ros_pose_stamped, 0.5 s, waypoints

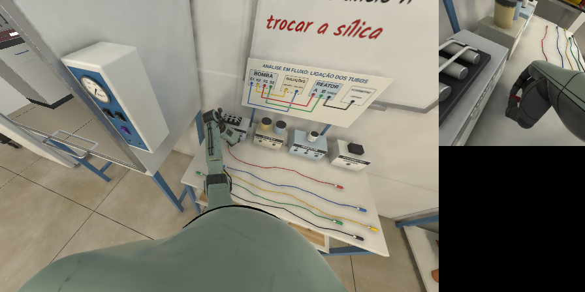R 701 164 30, 28 14 -95, -3 -99 -15, 0, tips 20 43 128, 24 68 131, 8 54 75, -13 52 67. Base. Camera 101 25 756, 58 21 -79, 34 -94 0
pose: {position: {x: 0.7009, y: 0.1643, z: 0.0298}, orientation: {x: -0.987, y: 0.028, z: -0.140, w: 0.073}}
gripper: {position: 0.0000}
thumb: {thumb_x: 0.0201, thumb_y: 0.0426, thumb_z: 0.1275}
index: {index_x: 0.0245, index_y: 0.0675, index_z: 0.1310}
middle: {middle_x: 0.0080, middle_y: 0.0543, middle_z: 0.0752}
ring: {ring_x: -0.0135, ring_y: 0.0517, ring_z: 0.0672}
base: {forward: 0.0000, left: 0.0000, turn_left: 0.000}

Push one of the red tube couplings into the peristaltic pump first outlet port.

pose: {position: {x: 0.6837, y: 0.1624, z: 0.0064}, orientation: {x: -0.989, y: 0.006, z: -0.146, w: -0.002}}
thumb: {thumb_x: 0.0241, thumb_y: 0.0627, thumb_z: 0.1155}
index: {index_x: 0.0294, index_y: 0.0466, index_z: 0.1170}
middle: {middle_x: 0.0080, middle_y: 0.0543, middle_z: 0.0742}
ring: {ring_x: -0.0135, ring_y: 0.0527, ring_z: 0.0662}
base: {forward: 0.0002, left: 0.0000, turn_left: 0.000}
